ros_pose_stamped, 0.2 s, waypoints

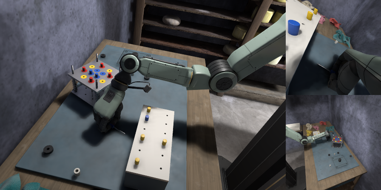R 688 199 891, 0 0 -100, 44 90 0, 0, tips 23 41 128, 25 68 130, 8 52 86, -13 49 76. Base. Camera 547 664 1493, 5 -75 -66, -98 -17 12
pose: {position: {x: 0.6879, y: 0.1990, z: 0.8910}, orientation: {x: -0.225, y: -0.974, z: 0.000, w: 0.003}}
gripper: {position: 0.0000}
thumb: {thumb_x: 0.0227, thumb_y: 0.0413, thumb_z: 0.1282}
index: {index_x: 0.0248, index_y: 0.0682, index_z: 0.1302}
middle: {middle_x: 0.0082, middle_y: 0.0518, middle_z: 0.0858}
ring: {ring_x: -0.0131, ring_y: 0.0486, ring_z: 0.0760}
base: {forward: 0.0000, left: 0.0000, turn_left: 0.000}

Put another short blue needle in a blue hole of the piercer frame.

pose: {position: {x: 0.6880, y: 0.1991, z: 0.8997}, orientation: {x: -0.225, y: -0.974, z: 0.000, w: 0.002}}
thumb: {thumb_x: 0.0224, thumb_y: 0.0450, thumb_z: 0.1275}
index: {index_x: 0.0245, index_y: 0.0645, index_z: 0.1293}
middle: {middle_x: 0.0082, middle_y: 0.0519, middle_z: 0.0818}
ring: {ring_x: -0.0131, ring_y: 0.0486, ring_z: 0.0738}
